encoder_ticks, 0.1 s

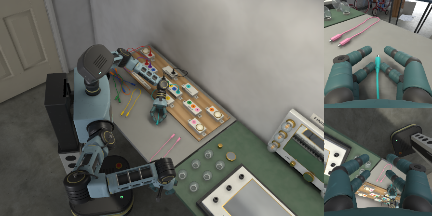R joints 44 123 -32 116 -55 91 30, 310 -440 303, 5 12 -99, -92 40 0, 31, tips 19 -24 131, 19 24 131, -19 24 131, -19 -24 131. L joints 42 51 -71 86 137 -65 -14, 390 91 30, -26 -89 -36, -96 28 0, 22, tips 19 19 131, 19 -19 131, -19 -12 130, -19 11 129. Torso joints 685. Base. Camera 137 -934 1500, 16 60 -79, 98 -17 7
2552,3442,1683,3366,1417,3078,2393,31,19,-24,131,19,24,131,-19,24,131,-19,-24,131,2526,2626,1235,3027,3606,1307,1884,22,19,19,131,19,-19,131,-19,-12,130,-19,11,129,685,0,0,2048

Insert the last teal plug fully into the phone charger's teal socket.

2552,3442,1682,3367,1417,3078,2393,31,19,-24,131,19,24,131,-19,24,130,-19,-24,131,2573,2665,1231,3100,3563,1319,1964,22,19,19,131,19,-19,131,-19,5,122,-19,-6,121,685,0,0,2048
